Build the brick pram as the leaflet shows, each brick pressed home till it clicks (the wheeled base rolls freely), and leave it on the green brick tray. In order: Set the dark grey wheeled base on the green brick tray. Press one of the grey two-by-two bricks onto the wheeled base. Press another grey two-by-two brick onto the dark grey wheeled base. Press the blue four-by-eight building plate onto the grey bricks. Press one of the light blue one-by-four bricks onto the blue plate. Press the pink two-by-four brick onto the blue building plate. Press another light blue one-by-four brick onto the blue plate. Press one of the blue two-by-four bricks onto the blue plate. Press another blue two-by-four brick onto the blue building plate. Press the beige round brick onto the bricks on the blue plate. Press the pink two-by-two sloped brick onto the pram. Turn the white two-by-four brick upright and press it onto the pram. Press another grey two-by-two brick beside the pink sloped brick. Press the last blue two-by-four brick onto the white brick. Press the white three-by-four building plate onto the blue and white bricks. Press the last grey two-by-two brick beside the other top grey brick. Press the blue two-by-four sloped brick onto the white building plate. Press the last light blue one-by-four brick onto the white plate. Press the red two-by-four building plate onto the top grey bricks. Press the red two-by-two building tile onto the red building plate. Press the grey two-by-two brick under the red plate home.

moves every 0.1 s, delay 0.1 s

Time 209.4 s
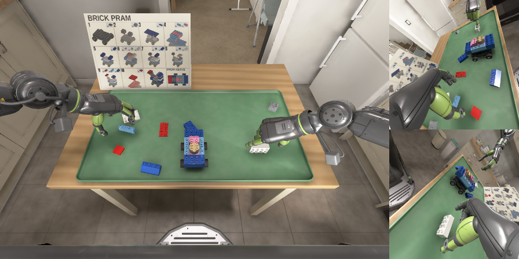C555 R557633325500594535400501499065t515492624i515601625m506544574r490540566l478539560e630563258 L439616333499600500419499442069t515496625i524411626m506411626r490460566l478461559e372545267 E500555

R499501489522499501500
R499502490520499500500
R499502492515500500500
R499502494511500501500
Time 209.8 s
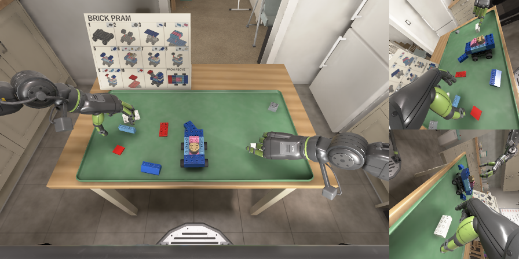C555 R557633322500578562400500499065t515492624i515601625m506544574r490540566l478539560e632562250 L439616333499600500419499442069t515496625i524411626m506411626r490460566l478461559e372545267 E500555

R500503496510500500500
R499504496510500500500
R499503495510500500500
R500503495510500500500
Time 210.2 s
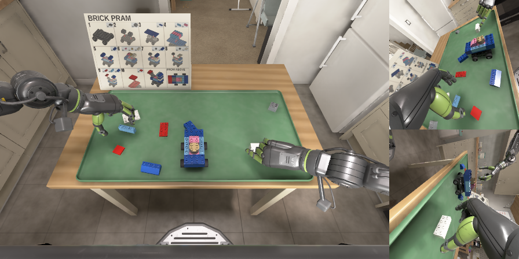C555 R556635321499569573400499499065t515492624i515601625m506544574r490540566l478539560e632565246 L439616333499600500419499442069t515496625i524411626m506411626r490460566l478461559e372545267 E500555

R499505496509499500500
R500508497509500500500
R501506498507500499500
R502503498
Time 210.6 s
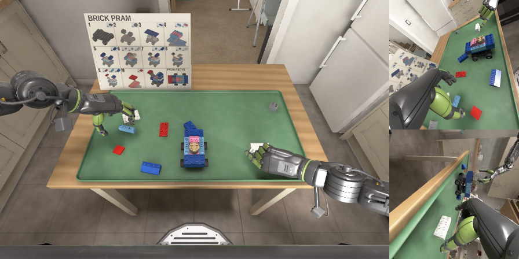C555 R556637320498559581400499499065t515492624i515601625m506544574r490540566l478539560e631572239 L439616333499600500419499442069t515496625i524411626m506411626r490460566l478461559e372545267 E500555

R501500500501500500500
hold
hold
hold
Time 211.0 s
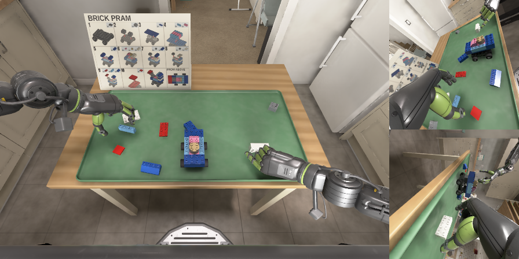C555 R557637320499557582400500498065t515492624i515601625m506544574r490540566l478539560e631573238 L439616333499600500419499442069t515496625i524411626m506411626r490460566l478461559e372545267 E500555

hold
R500502504t500505500i500496500
R500506510500501500500
R499509515t500504500i500495500
R499511516t500504500i500496500
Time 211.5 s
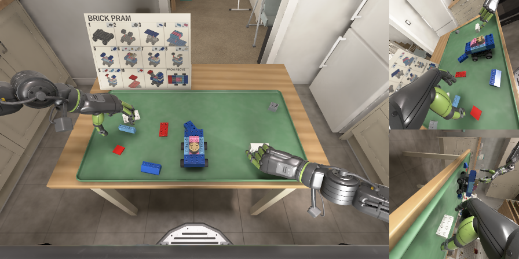C555 R557639323499557582400500499058t515497625i515597625m506544574r490540566l478539560e630575242 L439616333499600500419499442069t515496625i524411626m506411626r490460566l478461559e372545267 E500555

R499510515
R499507511500501499500t501518501i501483501m500500498r500501499l501500498
R500503506t500505501i500495501m500499500r500501500l501500500
R500501501500500500500t500517500i501483500m500500498r500500498l500500498
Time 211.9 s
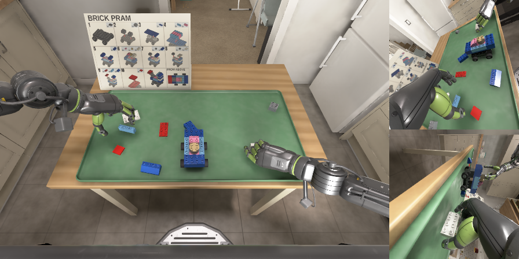C555 R556643329501558582400500500043t515507625i515585626m506544573r490540565l479539559e629579246 L439616333499600500419499442069t515496625i524411626m506411626r490460566l478461559e372545267 E500555

Rt500493499i500508499m500500501r500500501l500500501
Rt500492499
Rt500490498i500511498
Rt500500499i500500499
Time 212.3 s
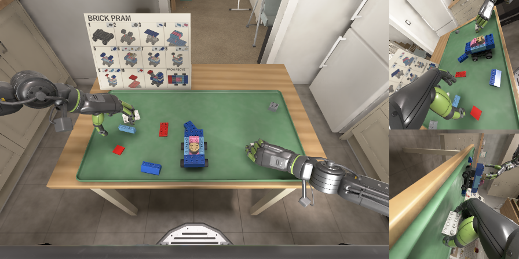C555 R556644329500558582400500500050t515503625i515591626m506544574r490540566l479539559e629579246 L439616333499600500419499442069t515496625i524411626m506411626r490460566l478461559e372545267 E500555

Rt500504500i500495500
Rt500506500i500493500
Rt500506500i500493500 L500499499
Rt500505500i500494500
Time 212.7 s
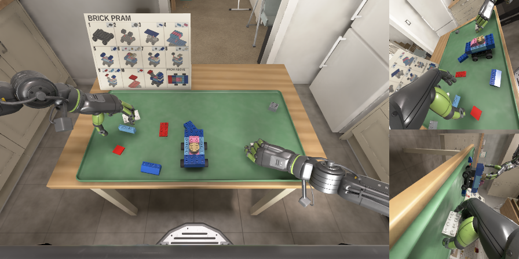C555 R556644329500558582400500500045t515506624i515587625m506544574r490541566l479539560e629579246 L439616333499600500419499442069t515496625i524411626m506411626r490460566l478461559e372545267 E500555

Rt500505500i500494500
Rt500502500i500497500
Rt501510500i501490500m500500499r500500498l500500498
Rt501518499i501483499m500500497r500500497
Rt501522498i502479498l501500497
R500498499t501522497i502479497m500500497r500500497
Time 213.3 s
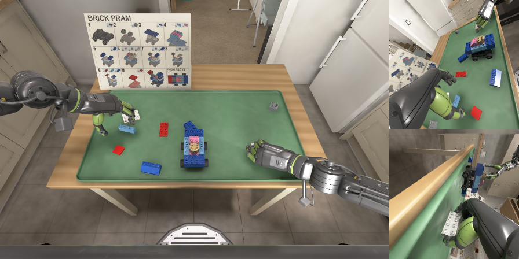C555 R556644329500558582400500500039t515509624i515582625m506544572r490541564l479539558e629579246 L439616333499600500419499442069t515496625i524411626m506411626r490460566l478461559e372545267 E500555

R500493499m500500497r500500497l501501497
R500486499m500500497
R499483500498500500500m500500497r500500497l500500498
R499484500495500500500t502521498m500500497l500500498
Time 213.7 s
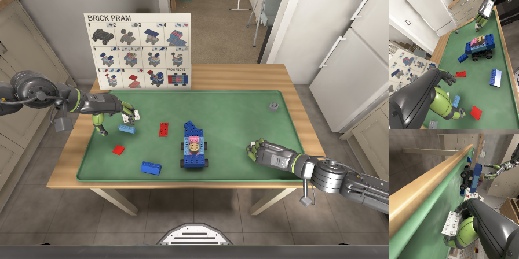C555 R556640329500558582400500500038t515510624i516582625m507544568r490540561l479540555e630575247 L439616333499600500419499442069t515496625i524411626m506411626r490460566l478461559e372545267 E500555

R500484501493500500500m500500497r500501497l500500498
R501485501493500500500
R501487501492500500500m500500497l500501498
R500490500491500500500m500501498r499501498
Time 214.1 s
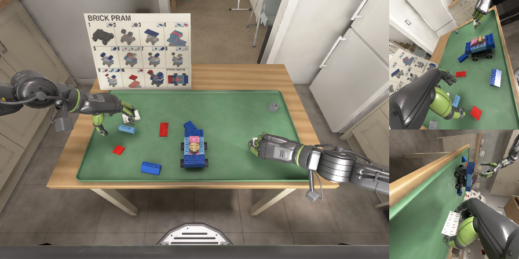C555 R556635330500566575400500500039t515509624i516582625m507544565r491541558l479540553e631564253 L439616333499600500419499442069t515496625i524411626m506411626r490460566l478461559e372545267 E500555

R500492501490500500500
R500494502489500500500e498484515
R501494503489500500500
R500494503489500500500
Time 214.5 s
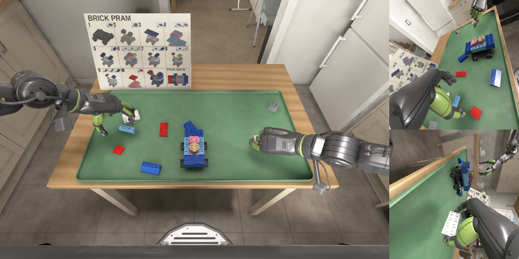C555 R556632330500576564400500500039t515509624i516582625m507545563r490542556l478541551e631557259 L439616333499600500419499442069t515496625i524411626m506411626r490460566l478461559e372545267 E500555

R500495505486500500500
R500496507483500500500e494493519
R500496508482500501500
R500498509478500501500
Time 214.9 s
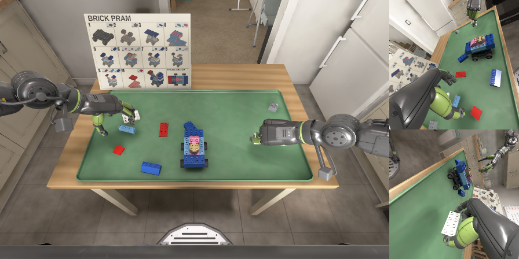C555 R557631332501589547400501500039t515509624i516582625m507545563r490542556l478541551e628554267 L439616333499600500419499442069t515496625i524411626m506411626r490460566l478461559e372545267 E500555

R500498512474500500500
R499501511472500500500
R499505508472501501500
R499508505473501500500
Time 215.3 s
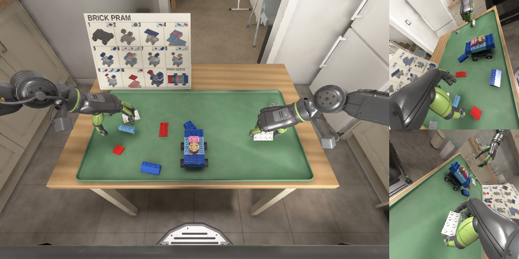C555 R557632336500600510400500499039t515509624i516582625m507545563r490542556l478541551e620555281 L439616333499600500419499442069t515496625i524411626m506411626r490460566l478461559e372544267 E500555

R500509504473500500500e471509537
R500510504473500500500e468511535
R500512503473500500500e463518535
R500514503473500500500e459527531
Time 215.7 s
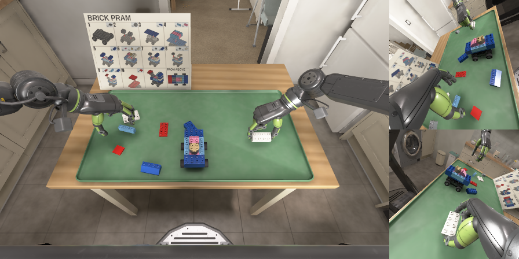C555 R556636336499595470400499500039t515509624i516582625m507545563r490542556l478541551e607560296 L439616333499600500419499442069t515496625i524411626m506411626r490460566l478461559e372544266 E500555

R500514503476500500500e458533524
R501515500485500499500e469531515
R501514499494500499500e482522505
R502510498
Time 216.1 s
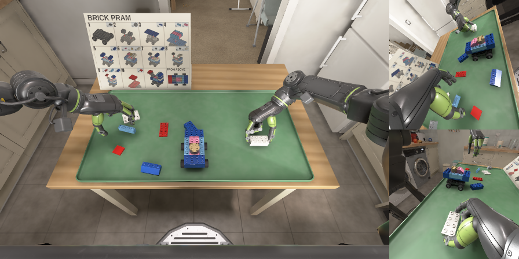C556 R556643336499582443400499499039t515509624i516582625m507545563r490542556l478541551e595572302 L439616333499600500419499442069t515496625i524411626m506411626r490460566l478461559e372544266 E500555

R501505498
hold
hold
R501500500500500500500
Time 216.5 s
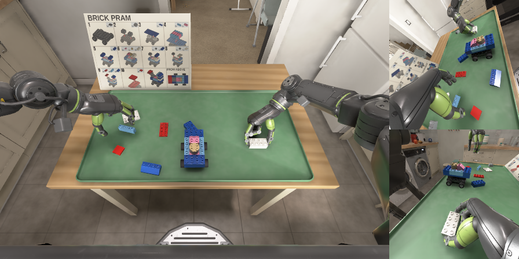C555 R556645336500582443400499499039t515509624i516582625m507545563r490542556l478541551e594573302 L439616333499600500419499442069t515496625i524411626m506411626r490460566l478461559e372544266 E500555

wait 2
Rt501516499i501484498r500501500l500501500
Rt500506500i500495500l500501500
Rt500499500i500501500r500499500l500499500
Rt500497500i500503500r500499500l500499500
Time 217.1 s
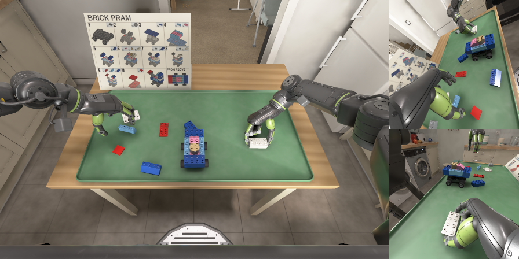C555 R557645337500582443400499499042t516508624i516584625m507545563r490542556l478541551e593574302 L439616333499600500419499442069t515496625i524411626m506411626r490460566l478461559e372545266 E500555

Rt500495500i500505500
Rt500485500i500516500m500499505r500500503l500500502
Rt499484499i500518499m500498507r500499504l501499505
Rt499490499i500515498m500498508r500499507
R500498499t499500500i499502500m500500506l500500502
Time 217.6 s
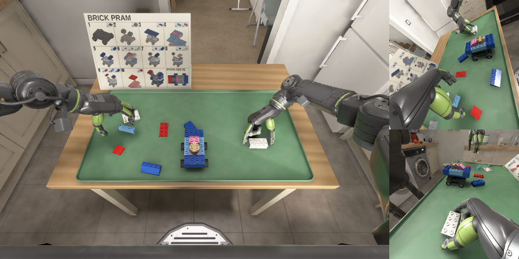C555 R557645337500582443400499499064t516493624i516601625m507543569r490541560l478540555e593574302 L439616333499600500419499442069t515496625i524411626m506411626r490460566l478461559e372545266 E500555

R500493501i500496501r500500504l500500502
R500487505t500503500i500495501m500501502r500500502
R501479510t500502500i500497500r500500502
R500473513l500500502
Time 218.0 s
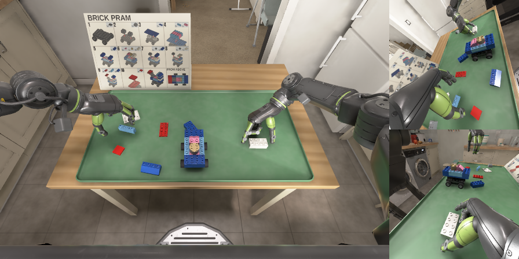C555 R557642338500582443400499500061t515495624i515598626m507544573r490540565l478540557e593572303 L439616333499600500419499442069t515496625i524411626m506411626r490460566l478461559e372545266 E500555

R500477511m500500501
R500484506
R501491502l501500501
hold
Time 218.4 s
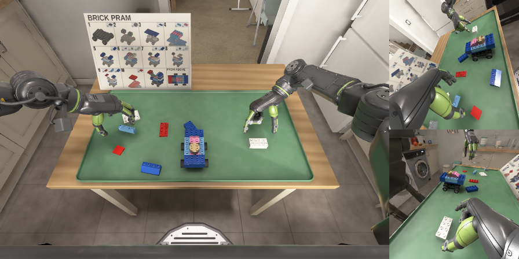C555 R557633343500582443400499499060t515495624i515598625m507544574r490540566l478540559e591569305 L439616333499600500419499442069t515496625i524411626m506411626r490460566l478461559e372544266 E500555

Rl501499501
hold
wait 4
Rt500498500i502503500m499501511
Rt500495500i505505500m498514535
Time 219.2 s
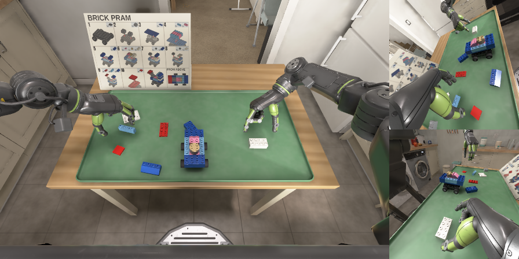C555 R557633343500582443400499499061t515495624i515599625m506543577r490540566l479539560e591569305 L439616333499600500419499442069t515496625i524411626m506411626r490460566l478461559e372545266 E500555

R500499499t500494499i507506499m499537547
Rt500495499i507504499m501557537
Rm502549516
Ri502504499m501528502
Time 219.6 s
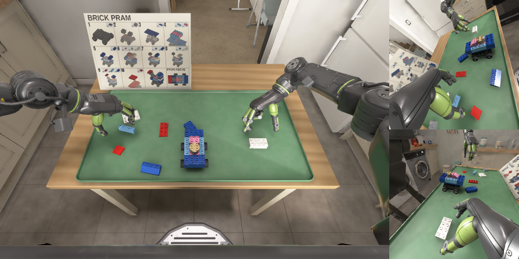C555 R557633343500582443400499499095t515488623i523601626m506596626r490540566l479539560e591569305 L439616333499600500419499442069t515496625i524411626m506411626r490460566l478461559e372545266 E500555

Rm500511499
hold
R501498497502500500500t500511501i500490500m500489500 L504499499500501500500t500489500i500510500m500512500
R501497494506500500500t500505501i500496501m500496500l500500499 L510499499501503499500
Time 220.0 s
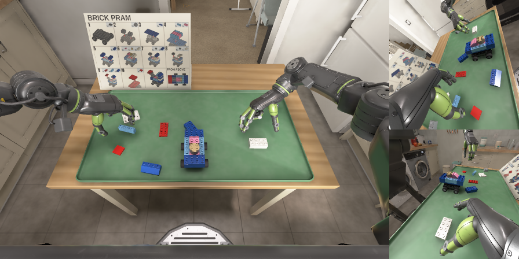C555 R557633343500583444400499499096t515491624i524602625m506604625r490540566l479539560e592569305 L440616333499600500418499442065t515494625i524413626m506414626r490460566l478461559e372544267 E500555

R501495491513500500500t501520504i499489502m500488500r500500498l500500498e532484483 L517498499501506498500t500490500i500510500m500512500
R502493488520500500500t500504500i500498500m500499500r500500501l500501500e542479474 L525498498502511497500t500490500i500512500m500513500
R502492486523501500500t501517501i500491501m500491500r500500499l500500499e543481468 L531499498503514496500t500490500i500512500m500513500
R501493483527501500500t500495498i500500499m500499500r500500501l500500501e542486462 L536499499504517492500t500490500i500513500m500513500
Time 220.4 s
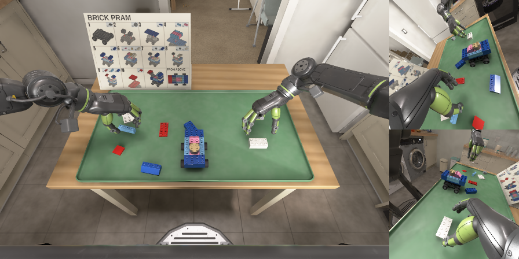C555 R557631339500594467400500500075t515504626i523593626m506595625r490540566l479539559e608561294 L450616333503600503411504455034t515480625i524429626m506431626r490460566l478461559e375545273 E500555

R500494482529500501500t500501500i500499500m500495500e539488458 L541500499504521487500t500489499i500507499m500506499
R499499487522500501500t500492499i500503499m500502500 L542500500505521482500t500490499i500507499m500504499
R499505493513500501500t500496499 L540501500506519478500t501492498i499506499m500505498
R498505498i500501499 L532511501505515474500t500499500i500503500m500502500
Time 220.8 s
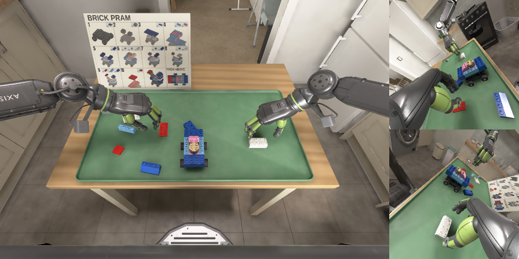C555 R557632336499600499400500500078t515501625i524594626m506593625r490540566l479539560e620558281 L468616334529596505406529485013t515468624i523439625m506439625r490460566l478461559e379555281 E500555

R498502499501500500500 L524523501503511472500t500496499i500502499m500503499
L512532501502508473500t502482494i499508497m500508497r500500498l501500498
L503536500502505477500t500499500i500501500m500501500r499500500l501500500
L499530498501502484500t501492497i499505499m500504498r500500498l500500499
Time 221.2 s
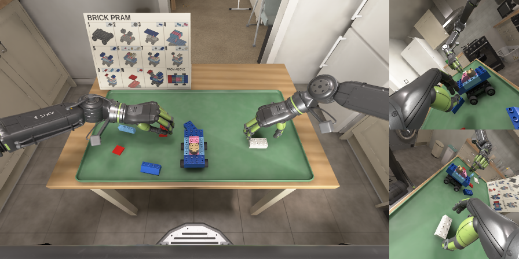C556 R557632335500600500400500500080t515500624i524594625m506594625r490540566l479539560e620558280 L476628334563578502422563498000t516457621i523445623m506446623r490460565l479461558e385580280 E500555

L499520498501501491500t499510504i501495502m500494503r500500501l500500501
L499509498m500495502l500500501
L500503498500500499500
R500499499
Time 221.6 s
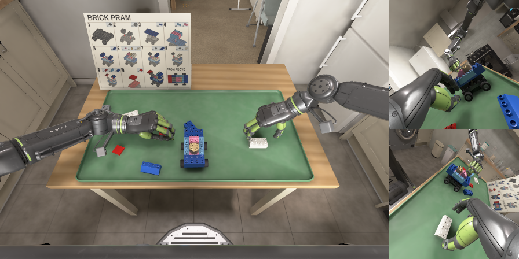C555 R557632335499600500400499500080t515500624i524594625m506594625r490540566l479539560e620558281 L476633334569572502428569499011t515466624i524440625m506440625r490460566l479461559e388586279 E500555

hold
hold
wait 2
R500506499
R499514499
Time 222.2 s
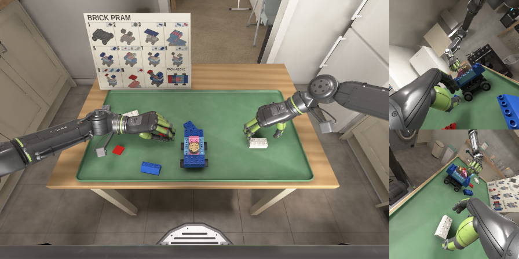C555 R557632335499600500400499500080t515500624i524594625m506594625r490540566l479539560e620559281 L476633334569572502428569498012t515467625i524440625m506440625r490460566l479461559e388586279 E500555

R499520499500499500500
R499521499
R500516499
R499509499
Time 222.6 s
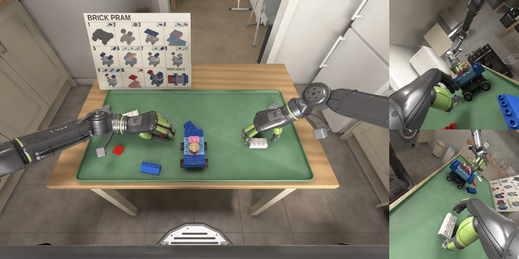C555 R557641335499600500400499500080t515500624i524594625m506594625r490540566l479539560e618563282 L476633334569572502428569498012t515467625i524440625m506440625r490460566l479461559e388586279 E500555

hold
R500500499
hold
hold
Rt500505500i500494500m500495500
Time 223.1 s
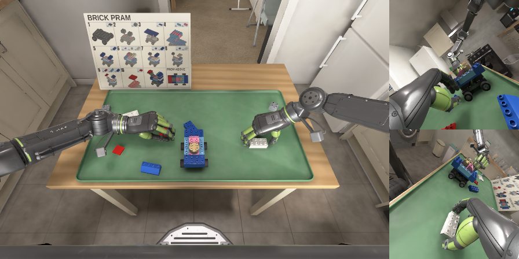C555 R557643335499600500400499500080t515500624i524594625m506594625r490540566l479539560e618563283 L476633334569572502428569498012t515467625i524440625m506440625r490460566l479461559e388586279 E500555

hold
Rt500505500i500494500m500495500
Rt500505500i500494500m500495500
Rt500505500i500494500m500495500
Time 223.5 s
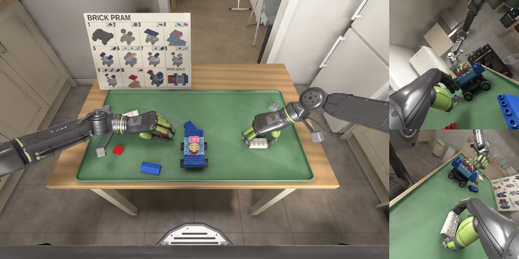C555 R557643335499600500400499500067t515505624i523586625m506588625r490540566l479539560e618563282 L476633334569572502428569498012t515467625i524440625m506440625r490460566l479461559e388586279 E500555

Rt500505500i500494500m500495500
Rt500505500i500495500m500495500
Rt500499500i500500501m500495500
Rt500501500i500499500m500499500
Rt500515500i500493500m500495499r500500499l500500499
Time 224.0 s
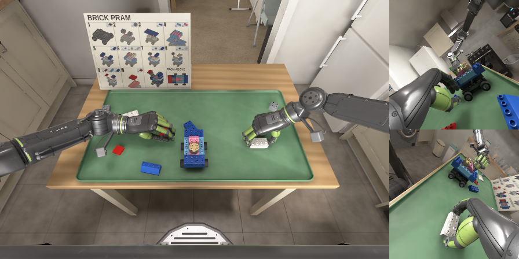C555 R557643335499600500400499500062t515506624i524583626m506583626r490540566l479539560e618563282 L476633334569572502428569498012t515467625i524440625m506440625r490460566l479461559e388586279 E500555

Rt501530496i499486498m500489497r500500497l501500497
Rt502537493i499482498m500484496
R499498499r500500497 L501500499
R499493499t503536492i498481497m500482496r500500497l501500498 L506504499
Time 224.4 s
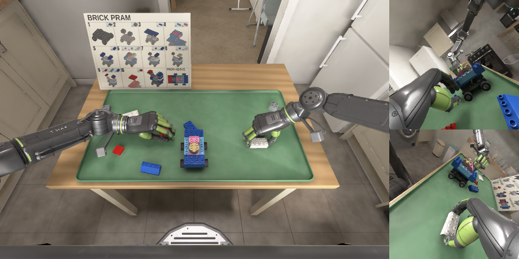C555 R557643335499600500400499500058t515510625i524582626m506583625r490540563l479539557e618563282 L476633334569572502428569498012t515467625i524440625m506440625r490460566l479461559e388586279 E500555

R500484499i498480497l501500498 L511509499
R500471499r500500497l500500498e504485497 L514512499
R500459499r500500497l500500498e505481496 L514512499
R498448499e506480494 L510510499
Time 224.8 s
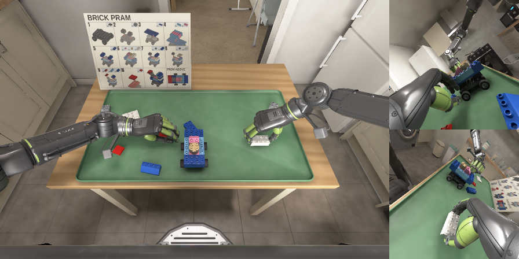C555 R556635335499600500400499500057t515510624i524582626m507583625r490540560l479539555e620558281 L481638334569572502428569498012t515467625i524440625m506440625r490460566l479461559e392590281 E500555

R492445496r500501498l500501498e505479495 L505508498
R475457488500499500500 L501506499
R458474481 L500505499
R448489477r499501499l500501499 L500504500
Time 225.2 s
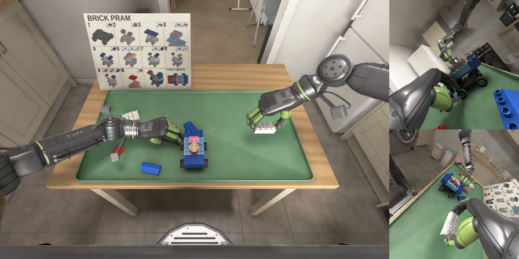C555 R549615332499600500400499499057t515510624i524582626m507583625r490540558l479540552e620551281 L483642334569572502428569498012t515467625i524440625m506440625r490460566l479461559e394592282 E500555

R444496476 L500504500
R443499475500499500500e478493527 Li500501500
R444499475t504536492m499482496r500501499l500501499e475490529
R445499475e471490530 Li500503500
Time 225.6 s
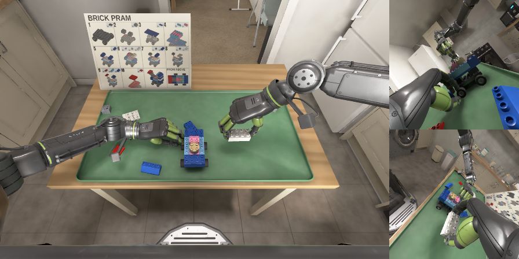C555 R526613322500600500400500498057t515510624i524582626m507583625r490541557l478541552e612548292 L483642334570572502428570498013t515467625i524438626m506440625r490460566l479461559e394592282 E500555

R446499476
R451502478r500502499 Li499504499
R459504481 L501503498
R476508488500500501500
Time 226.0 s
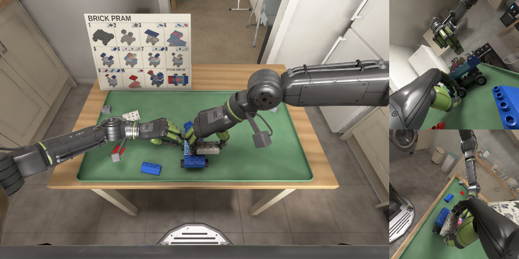C555 R504614312501600500400501497057t516510625i524582626m506582625r490543556l478542551e598546304 L484643334570571502429570498013t515467625i524438626m506440625r490460566l479461559e395592282 E500555

R492511494
R500508499 Li499505499
hold
Li499505499
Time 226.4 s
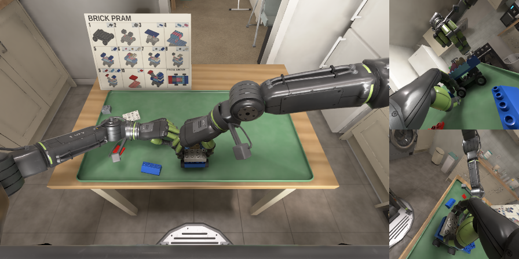C555 R500618310500600500400500497057t516510625i524582626m506582625r490543556l478542551e595548305 L484643334570571502429570498013t515467625i524438626m506440625r490460566l479461559e395592282 E500555

R501499499 Li499505499
Li500506498
hold
Rt501536492
Li499506498
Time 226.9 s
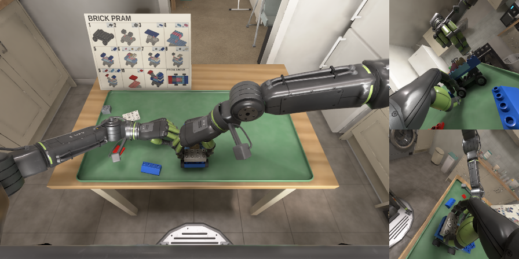C555 R500618310500600500400500497057t516510625i524582626m506582625r490543556l478542551e595548305 L484642334570571502429570498013t515467625i524439626m506440625r490460566l479461559e395592282 E500555

hold
Li498506498
hold
R500501500501499500500e498497501 Li498507498
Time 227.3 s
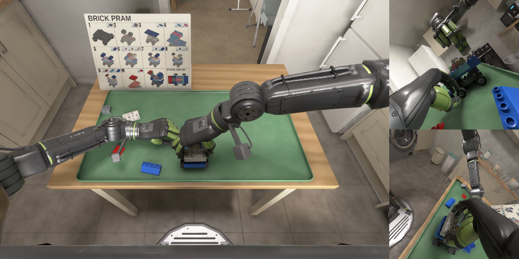C555 R500618310500600500400500497057t515510625i524582626m506582625r490543556l478542551e595548305 L484642334570571502429570498013t515467625i524439625m506440625r490460566l479461559e395592282 E500555

R499503501
R499505500
R500508499
R500509500
